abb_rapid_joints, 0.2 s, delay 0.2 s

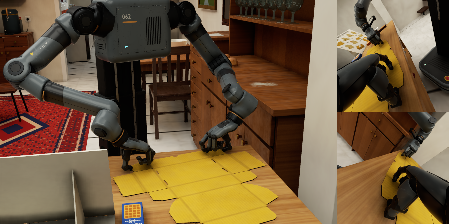R joints -3 59 -43 119 70 -40 -48, 345 -158 3, 2 7 -100, 20 98 8, 33, tips 17 11 109, 27 78 109, 6 44 75, -13 40 66. L joints 7 39 -33 102 75 -72 -74, 404 139 3, -1 -6 -100, 20 98 -7, 34, tips 17 -10 109, 27 -78 110, 6 -44 75, -13 -40 67. Torso joints 762. Base. Camera 1414 -721 589, -80 52 -30, 55 84 -3
T_ROB_R: MoveAbsJ [-2.8,59.5,-43.0,119.4,69.6,-39.9,-48.3], vmax, fine, tool0;
T_ROB_R: g_MoveTo 33.2;
T_ROB_R: Set_thumb [16.7,11.3,108.7];
T_ROB_R: Set_index [26.9,78.1,108.5];
T_ROB_R: Set_middle [5.6,43.8,74.6];
T_ROB_R: Set_ring [-13.1,40.2,66.4];
T_ROB_L: MoveAbsJ [7.2,38.6,-32.5,102.1,75.1,-72.0,-74.2], vmax, fine, tool0;
T_ROB_L: g_MoveTo 34.0;
T_ROB_L: Set_thumb [16.8,-10.4,109.0];
T_ROB_L: Set_index [26.8,-78.2,109.5];
T_ROB_L: Set_middle [5.6,-43.7,74.9];
T_ROB_L: Set_ring [-13.1,-40.0,66.6];
Set_torso [762.3];
Set_base [0.0,0.0,0.0];

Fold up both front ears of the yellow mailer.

T_ROB_R: MoveAbsJ [-2.0,59.6,-43.0,119.7,71.0,-40.3,-49.3], vmax, fine, tool0;
T_ROB_R: g_MoveTo 18.0;
T_ROB_R: Set_thumb [16.7,17.3,107.7];
T_ROB_R: Set_index [26.7,78.2,108.6];
T_ROB_R: Set_middle [5.6,43.8,74.1];
T_ROB_R: Set_ring [-13.1,40.2,65.8];
T_ROB_L: MoveAbsJ [6.3,38.4,-32.2,103.4,75.6,-71.4,-73.5], vmax, fine, tool0;
T_ROB_L: g_MoveTo 18.8;
T_ROB_L: Set_thumb [15.9,-17.8,107.2];
T_ROB_L: Set_index [26.7,-78.5,109.0];
T_ROB_L: Set_middle [5.6,-44.3,74.6];
T_ROB_L: Set_ring [-13.1,-39.8,67.2];
